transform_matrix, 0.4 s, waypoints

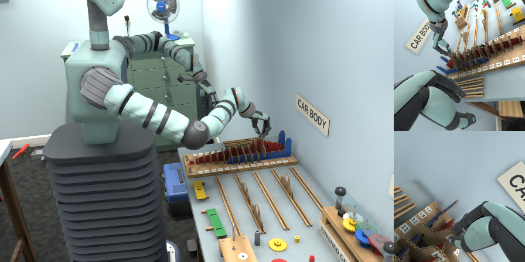R 586 -24 94, 7 1 -100, 99 12 8, 0, tips 12 33 104, 17 45 105, 4 45 106. L 407 193 137, 0 0 -100, -70 71 0, 30, tips 12 -18 105, 18 -60 106, 4 -61 105. Base. Camera 265 -1309 751, 5 90 -43, 100 -8 -5
right matrix: -0.119 0.990 0.075 0.586 0.993 0.119 0.011 -0.024 0.002 0.076 -0.997 0.094; gripper: 0.000; thumb: 0.012 0.033 0.104; index: 0.017 0.045 0.105; middle: 0.004 0.045 0.106
left matrix: -0.711 -0.703 0.000 0.407 -0.703 0.711 -0.001 0.193 0.000 -0.001 -1.000 0.137; gripper: 0.030; thumb: 0.012 -0.018 0.105; index: 0.018 -0.060 0.106; middle: 0.004 -0.061 0.105
base: 0.000 0.000 0.000

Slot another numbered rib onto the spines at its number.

right matrix: -0.119 0.990 0.074 0.586 0.993 0.119 0.011 -0.024 0.002 0.075 -0.997 0.081; gripper: 0.001; thumb: 0.012 0.044 0.100; index: 0.017 0.039 0.103; middle: 0.003 0.041 0.103
left matrix: -0.711 -0.703 0.000 0.408 -0.703 0.711 -0.001 0.193 0.001 0.000 -1.000 0.137
